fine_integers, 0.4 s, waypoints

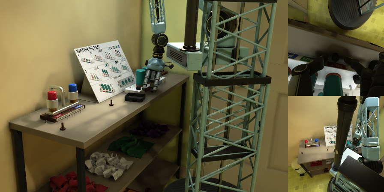R 364 238 883, 0 10 -100, -89 46 5, 49, tips 0 -37 176, 30 124 157, 0 35 178, -30 124 157. Camera -1373 762 1400, 92 -25 -30, -25 -97 3
36430,23752,88319,-16035,26380,1317,4925,0,-3718,17568,3034,12426,15700,0,3538,17779,-3034,12432,15702

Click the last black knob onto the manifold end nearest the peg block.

36410,23756,87602,-16031,26379,1314,4985,0,-3709,17564,3034,12361,15757,0,3550,17772,-3034,12440,15693
